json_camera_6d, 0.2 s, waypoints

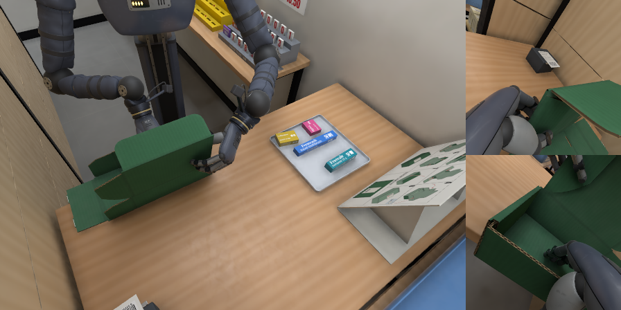R -228 -4 905, 0 67 74, 53 63 -57, 96, tips 16 -12 123, 21 105 124, 4 107 125, -12 107 122, -28 103 103. L -100 7 736, -92 31 22, -18 -87 47, 8, tips 14 -37 123, 21 -60 124, 4 -60 124, -12 -59 122, -27 -61 109. Base. Camera 734, 4 -61 -79
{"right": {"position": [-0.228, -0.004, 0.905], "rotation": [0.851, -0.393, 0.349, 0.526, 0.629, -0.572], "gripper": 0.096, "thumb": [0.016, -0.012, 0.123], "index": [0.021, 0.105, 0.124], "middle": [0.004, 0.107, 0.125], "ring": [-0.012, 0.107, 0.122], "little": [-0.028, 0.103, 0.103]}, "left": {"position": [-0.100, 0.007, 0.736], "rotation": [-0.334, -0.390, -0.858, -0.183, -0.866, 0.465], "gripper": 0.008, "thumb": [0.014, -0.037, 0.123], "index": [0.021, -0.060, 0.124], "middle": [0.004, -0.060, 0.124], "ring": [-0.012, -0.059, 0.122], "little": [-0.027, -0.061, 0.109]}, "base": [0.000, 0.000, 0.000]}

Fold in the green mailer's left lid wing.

{"right": {"position": [-0.230, 0.001, 0.919], "rotation": [0.845, -0.403, 0.351, 0.534, 0.664, -0.523], "gripper": 0.089, "thumb": [0.016, -0.012, 0.123], "index": [0.021, 0.105, 0.124], "middle": [0.007, 0.089, 0.128], "ring": [-0.012, 0.106, 0.122], "little": [-0.028, 0.105, 0.102]}, "left": {"position": [-0.104, 0.003, 0.739], "rotation": [-0.335, -0.392, -0.857, -0.184, -0.864, 0.468], "gripper": 0.012, "thumb": [0.014, -0.035, 0.123], "index": [0.021, -0.063, 0.125], "middle": [0.004, -0.063, 0.124], "ring": [-0.012, -0.062, 0.122], "little": [-0.027, -0.064, 0.109]}, "base": [0.000, 0.000, 0.000]}
